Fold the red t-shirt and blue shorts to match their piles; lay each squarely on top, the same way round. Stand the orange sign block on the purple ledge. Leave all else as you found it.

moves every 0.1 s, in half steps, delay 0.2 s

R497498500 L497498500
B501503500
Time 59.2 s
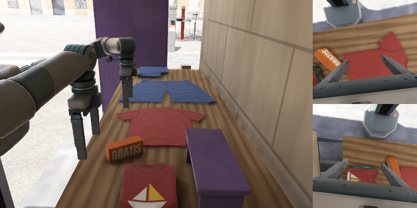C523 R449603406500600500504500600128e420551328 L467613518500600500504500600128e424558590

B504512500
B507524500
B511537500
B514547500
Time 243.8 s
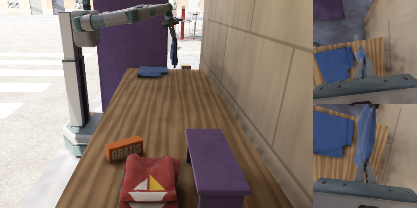C523 R542575769528596500596472499006e456522719 L543575819528596500596472499007e462516878

R534532502500498490500 L531532502501498492500
R530540500500498490500 L530538500500498490500
R524546499498500491500 L524546499
R517550500500500493500 L517550500498500491500e508530491
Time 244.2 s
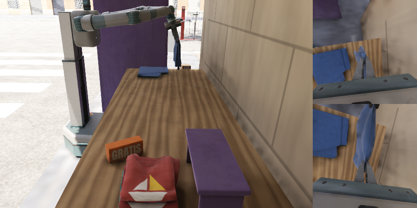C523 R548578769531595500595469499006e456524721 L548579819531595500595469499007e463519876

R506550501500500493500 L504550499500500493500
R492550499500500493500 L493550500500500493500
R479548498500500493500 L479548498500500493500
R469546498500500493500 L470546500500500493500
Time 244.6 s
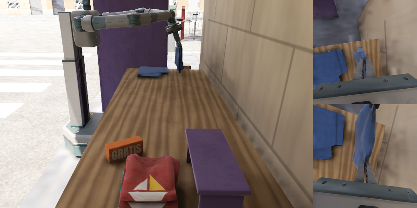C523 R552588770535594500594465500006e457530721 L552588819536593500593464500007e463524877

R463542500501500494500 L463540500500500493500
R458536501501498494500 L458536501
R454530499 L454530502
R450526500 L448526501499500498500
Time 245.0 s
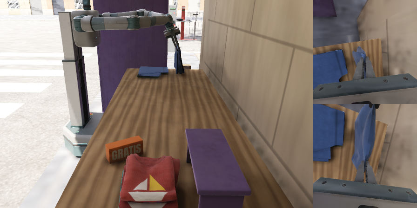C523 R548595769539592500592461499006e456534713 L548595819539592500592461500007e463527883

R444522499500500497500 L444522502500500497500
R443516500 L441518501e493502528
R441512501 L441512501500500497500e493500525
R443508500499500498500 L444508502e494498522
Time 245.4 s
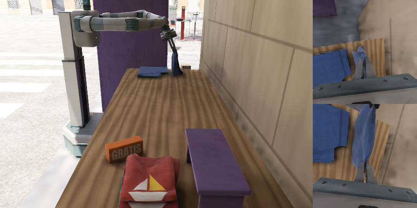C523 R540600769540592500592460500006e454536706 L540600819541591500591459500007e461528888

R443506500499500498500 L443506500e494498519
R443506500 L442506503499500498500
R441504501500500497500 L441504501
R441504501 L441502501500500497500
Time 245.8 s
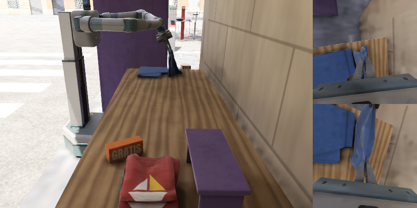C523 R533601769541591500591459500006e452537702 L533601819542591500591458499007e460527891

R443502500500500497500 L444502502
R447500499 L448500501500500497500
R454500499500500497500 L453500500
R460498500 L458498501
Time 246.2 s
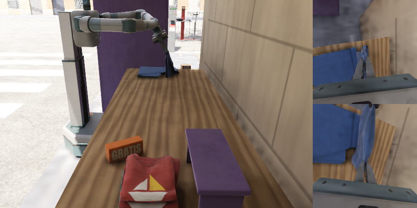C523 R524602770542591500591458500006e450537697 L524602819543590500590457499007e459526895

R467498502499500498500 L467498502
R476498501499500498500 L476498501499500498500
R483498500 L483498500
L490498500
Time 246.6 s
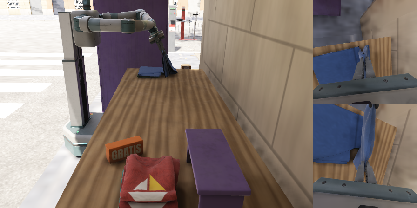C523 R517603769543590500590457499006e449537694 L517603820544590500590456499007e458526898

hold
hold
hold
hold
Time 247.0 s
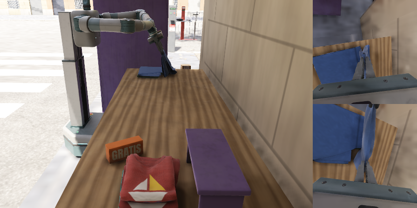C523 R516603770544590500590456500006e448537693 L516603819544590499590456499007e458527899

hold
R498496501 L497496500
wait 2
L497496500
R497496500
R494496499 L494496499
R488498501 L489498498
R480500500499500498500 L480500500
R470504500 L471504501500498497500
R460508500499500496500 L461508501e500504503
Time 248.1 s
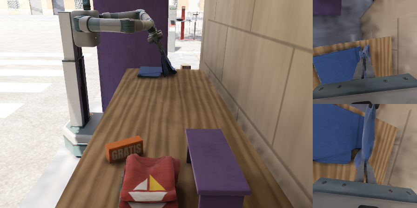C523 R515603770544590500590456500006e448537693 L515603819544590499590456499007e458526899

R451514501 L451514501e498502507
R444518502501498494500 L443516500499500496500
R440522499 L440520502501500494500
R440524499499500496500 L440522502501500494500
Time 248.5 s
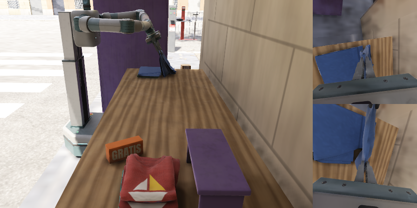C523 R510604770545589500589455500006e448538691 L511604819545589500589455500007e457527900

R440524499499500496500 L441524501
R441526501498500494500 L441528501499500496500
R444528502e493520488 L443530500499500496500
R444532502499500496500e495522494 L446532500501500494500
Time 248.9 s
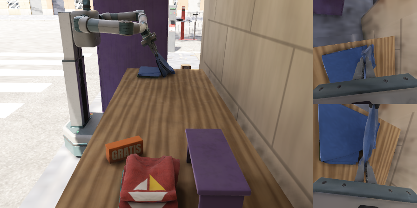C523 R500608770547588500588453500006e446542688 L501608819548588500588452500007e457529901

R448536501501500494500e495526496 L446534500501500494500
R448540501500500493500 L448538501501500494500
R448540501500500493500 L448540501500500493500
R448542501500500493500 L451542501
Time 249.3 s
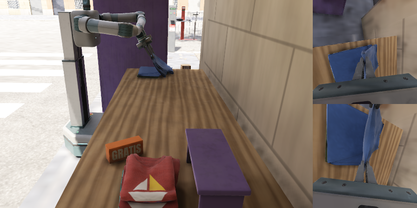C523 R493613770550587500587450500006e445544687 L493613819550587500587450500007e457532901

R451542501 L450544500498500494500
R451544501501500494500 L453544500500500493500
R453544500501500494500 L451544501
R453546500500500493500 L451544501501500494500
